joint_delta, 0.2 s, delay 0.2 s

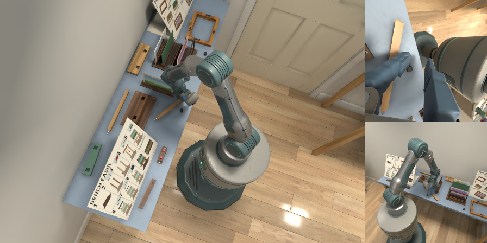R joints 47 33 121 -12 55 -77, 232 -283 82, -44 22 -87, -52 73 45, 36. Torso joints 130. Base. Camera 428 329 1525, -10 -33 -94, -99 5 9

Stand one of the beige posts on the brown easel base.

R375516503368509742500 B500500500
